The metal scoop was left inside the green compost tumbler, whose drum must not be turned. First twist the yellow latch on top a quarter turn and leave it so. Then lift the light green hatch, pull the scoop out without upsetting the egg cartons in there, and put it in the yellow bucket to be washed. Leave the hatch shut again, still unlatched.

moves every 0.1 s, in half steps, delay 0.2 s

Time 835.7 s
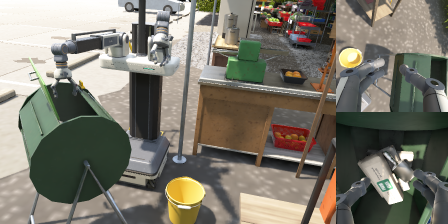C525 R364641596506599487585502552082t500450645i512549646m488549647e368583628 L493589590497587451424466445027t500523646i512478646m488478646e494545644

R499498502507614486500
R501498503507616486500
R501496503508616484500
R501498503508614484500
R499498502507614486500
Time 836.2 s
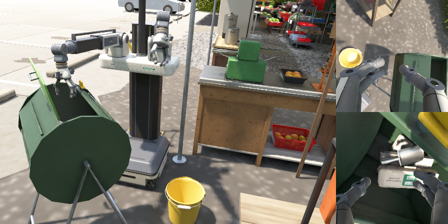C525 R364641595506599487588489455082t500450645i512549646m488549647e368583627 L493589590497587451424466445027t500523646i512478646m488478646e494545644

R499498502507614486500
R501496503507614486500
R499496502507614486500
R499496502507614486500
R499498502507614486500
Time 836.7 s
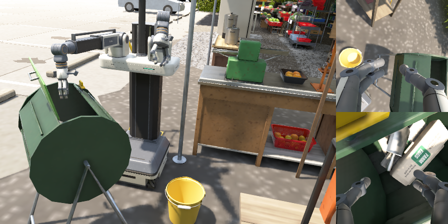C525 R364641595506599487507486401082t500450645i512549646m488549647e367583627 L493589590497587451424466445027t500523646i512478646m488478646e494545644

R501498503507614486500
R501498503507614486500
R501496503507614486500
R501496503507614486500
R499496502507616486500
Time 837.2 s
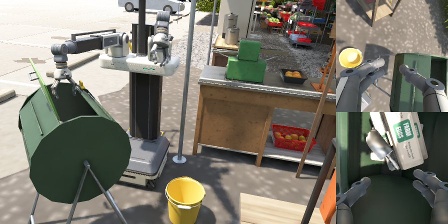C525 R364641595506599487418497442082t500450645i512549646m488549647e367583627 L493589590497587451424466445027t500523646i512478646m488478646e494545644

R499498502507616486500
R499498502507614486500
R501496503507614486500
R501496503507614486500
R501496503507614486500
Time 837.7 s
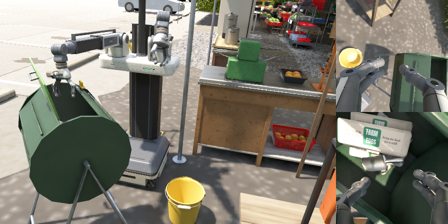C525 R364641595506599487413512548082t500450645i512549646m488549647e367583627 L493589590497587451424466445027t500523646i512478646m488478646e494545644

R499498502507614486500
R504512501505596485500
R510536495503562486500
R516558491498536487500
R519570488496530486500
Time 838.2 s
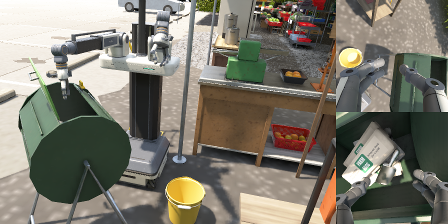C525 R365643595508599486478515596082t500450645i512549646m488549647e367584628 L493589590497587451424466445027t500523646i512478646m488478646e494545644

R522576487495528485500
R526576486495526483500
R529568489495520483500
R531558492495514483500
R531550492495508485500
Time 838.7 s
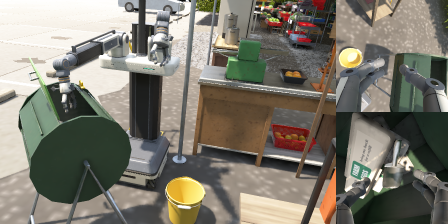C525 R371664591518596480507519598082t500450645i512549646m488549647e368604627 L493589590497587451424466445027t500523646i512478646m488478646e494545644

R530542494496506486500
R525534496498504489500
R520526497497502490500
R513516498
R508506501499500497500
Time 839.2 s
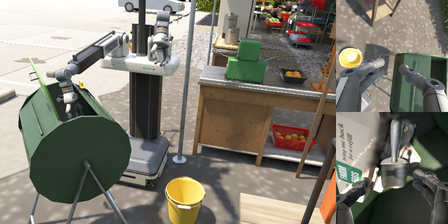C525 R378675589527593476515520597082t500450645i512549646m488549647e369615627 L493589590497587451424466445027t500523646i512478646m488478646e494545644

hold
hold
hold
R506502502500496500500t500498500i500503500m500503500
R512508502500492500500
R516514503499490502500t500498500
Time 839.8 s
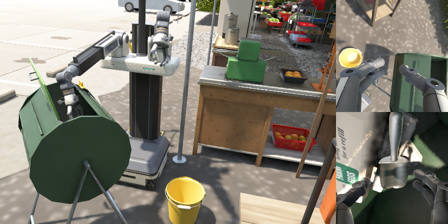C525 R379676588528593476515521597082t500450645i512549646m488549647e369616627 L493589590497587451424466445027t500523646i512478646m488478646e494546644

R514514503499492502500
R509516503
R505520504
R505524504503498499500
R504526501
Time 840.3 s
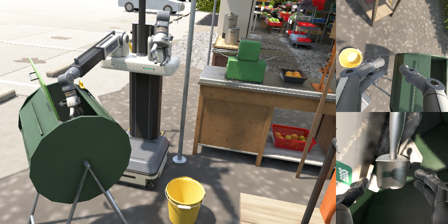C525 R382679589529593476509523597089t500445645i512551646m488551647e371619627 L493589591496587451424466445027t500523646i512478646m488478646e494545644

R504526499t500504501
Rt500505502
Rt500506502
Rt500507502
R503518497t500510502i500495500m500496500
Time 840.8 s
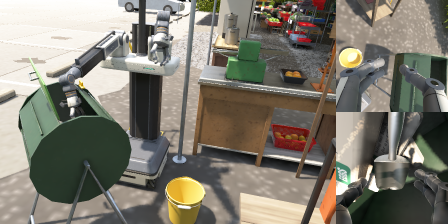C525 R382680589529592473509526596091t500443644i512551646m488551647e371620629 L493589591496587450424466445027t500523646i512478646m488478646e494546644

R503502497t500517501i500488500m500488500
R503484499t500516501i500488500
R501482504513498494500i500488500m500488500
R497480509511500493500i500488500m500488500
R491492518511502493500t500503500i500488500m500488500
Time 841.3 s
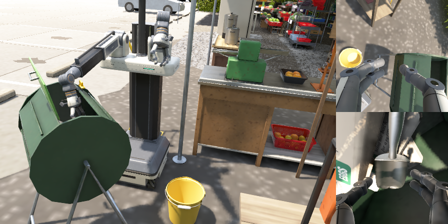C525 R383678589529593476508523597068t500457646i512541646m488541647e371618628 L493589590497587451424466445027t500523646i512478646m488478646e494546644

R490500522510502497500t500504500i500488500m500488500
R490508522511502500500t500511500i500494500m500494500
R491512518508502501500t500512500i500495500m500495500
R495518513506502502500t500512500i500496500m500496500
R497522509503500503500t500501500
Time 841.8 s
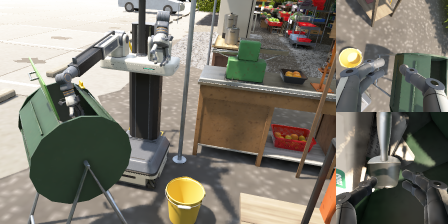C525 R381678593532593484510514599044t500465646i512527647m488527647e368617627 L493589590497587451424466445027t500523646i512478646m488478646e494545644

R500522506502500505500t500504499i500493499m500493499
R499522504501500504500i500499500m500499500
R501520504501500504500t500507498i500498499m500497499
R499518504t500502500i500502500m500502500
R501514503t500501500i500499500m500499500
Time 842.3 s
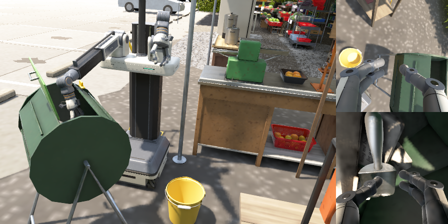C525 R380684595529595486511512599030t500474645i512521646m488521646e369622627 L493589590497587451424466445027t500523646i512478646m488478646e494545644

R499510502499500502500t500500501i500502500m500502500
R501506503t500500501i500501501
hold
hold
R499496502
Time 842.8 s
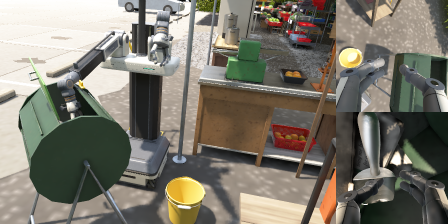C525 R380688595528595486510512599030t500476645i512523646m488523646e369625627 L493589590497587451424466445027t500523646i512478646m488478646e494545644

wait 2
R494496504501500503500
R489496507502500505500
R486496510504498508500
R485496512506498508500
R485496514506498508500
R485496514505500510500
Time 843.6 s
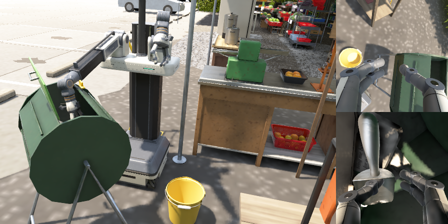C525 R377688596524596488509510599030t500476646i512523647m488523646e369624627 L493589590497587451424466445027t500523646i512478646m488478646e494545644

R483496513505500510500
R483496511506500508500
R484498509504498508500
R486498510504498508500
R488496510504500508500
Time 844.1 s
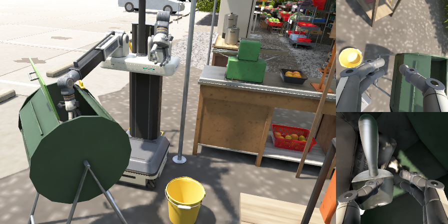C525 R373688599517598493508506599030t500476646i512523647m488523646e369623627 L493589590497587451424466445027t500523646i512478646m488478646e494545644

R490496509504500506500
R493496508502500505500
R494496506
R496496505
R497498503
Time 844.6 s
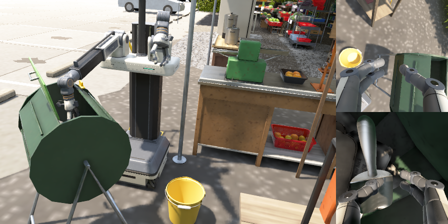C525 R370688601511599496507504600030t500476646i512523647m488523646e370622628 L493589590497587451424466445027t500523646i512478646m488478646e494545644

hold
hold
R504498499t500504500i500496500m500497501
R508502496499502497500t500503499i500497499m500499500
R508504494498504495500t500507498i500494498m500496499
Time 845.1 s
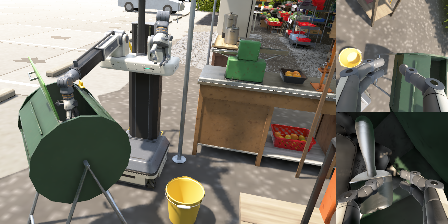C525 R370688601511599496507504600030t500476646i512523647m488523646e369622628 L493589590497587451424466445027t500523646i512478646m488478646e494545644

R508506494t500510497i500492498m500492498
R505508498t500501500i500499500m500498500
R503510499t500500501i500500501m500499500
R500508500t500495502i500503501m500502501
R500504500i500502501
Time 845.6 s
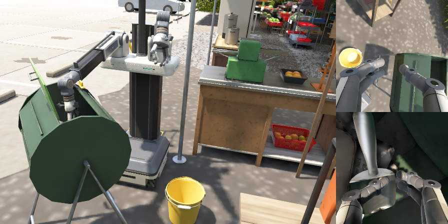C525 R371690600513599494509504599016t500484644i512516645m488517646e370625627 L493589590497587451424466445027t500523646i512478646m488478646e494545644

R500504500
Rt500496501
Rt500495502
Rt500494502
hold
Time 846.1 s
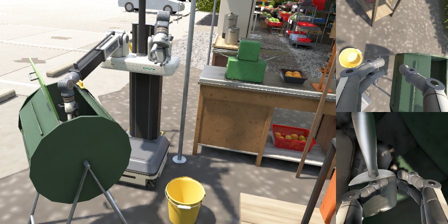C525 R371690599513599494509505599018t500483644i512518647m488519646e370625627 L493589590496587451424466445027t500523646i512478646m488478646e494546644

R499502502498500499500t500493503
R499504502494500498500t500493503
R501504504494502498500t500492503
R501504504494502498500
Rt500492502
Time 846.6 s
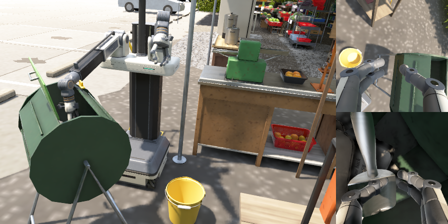C525 R371690600514599491509507599019t500482645i512518647m488519646e369625629 L493589591496587451424466445027t500523646i512478646m488478646e494546644

Rt500492502
hold
hold
Rt500503501i500495500m500496500
Rt500504500
Rt500504500i500495500m500496500
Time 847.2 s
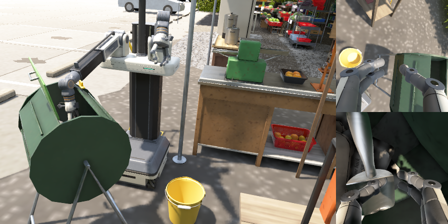C525 R371690600514598489510509599021t500480645i512518647m488519646e369625630 L493589591496587451424466445027t500523646i512478646m488478646e494546644

Rt500504500i500495500m500496500
Rt500504501i500495500m500496500
Rt500498501i500495500m500501500
R499502502i500494500m500501500
Ri500494500
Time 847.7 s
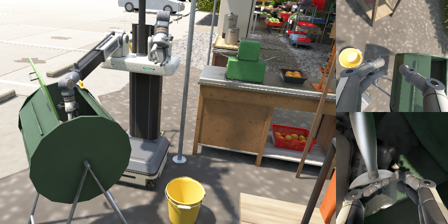C525 R371691600514598489510510599010t500486646i512511647m488514647e369626630 L493589590497587451424466445027t500523646i512478646m488478646e494545644

Rt500505499i500496498m500496499
Rt500506498i500497497m500495498
hold
hold
Ri500497499
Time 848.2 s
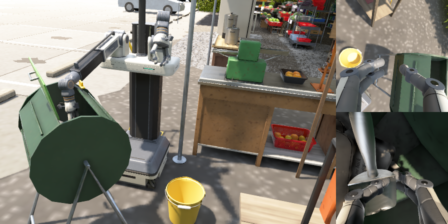C525 R371691599514598489510510599006t500487645i512508646m488512646e369626630 L493589590496587451424466445027t500523646i512478646m488478646e494546644

Rt500505499i500496499m500497500
Rt500506498i500495498m500497499
R501500504t500507498m500496499
R501494504t500508497i500494497m500495498
R501490504
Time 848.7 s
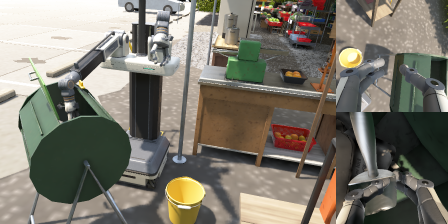C525 R371691600514598489510510599006t500487645i512508646m488512646e369625630 L493589590497587451424466445027t500523646i512478646m488478646e494545644

R502488505t500509496i500493497m500495498
R502490505i500492497m500495498
R501490504t500508497i500491497m500495498
Rt500508497m500495498
Rt500509496i500491496m500494498
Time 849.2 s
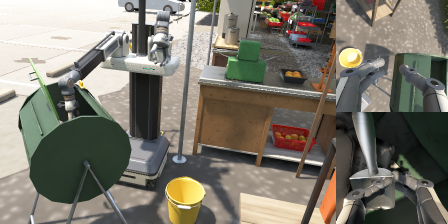C525 R372689600514598489510509599000t500491643i512506645m488509645e370624630 L493589590497587451424466445027t500523646i512478646m488478646e494545644

Rt500510496i500490496m500493498
R501498503i500489495m500492497
Rt500511495i500488494
R499498504t500512495i500487494m500491496
R495496507
R492494512t500513493i500486493m500490495
R491494514t500514493i500485493m500489495
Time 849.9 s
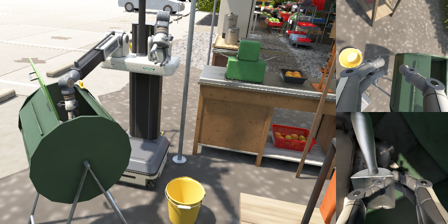C525 R372688601514598489510509599000t500492643i512505646m488508645e370624631 L493589590497587451424466445027t500523646i512478646m488478646e494545644

R491494514t500515492i500485492m500488495
R492490512
R495488509
R498486506
R499486504
